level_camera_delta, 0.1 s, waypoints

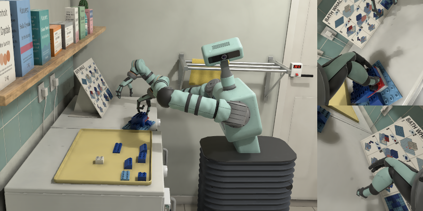R -183 601 2107, 1 100 0, -85 1 -53, 64, tips 13 1 104, 18 78 105, 3 78 105. L -62 620 1859, 0 100 0, 97 0 -25, 17, tips 13 -18 105, 13 -60 106, 5 -37 62. Base. Camera 1527, 1 30 95, 100 -4 0

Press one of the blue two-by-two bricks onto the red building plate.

R500500500500500500501t499500500i500500500m500500500 L500500500500500500484t501483496i502514496m500500495 B500500500
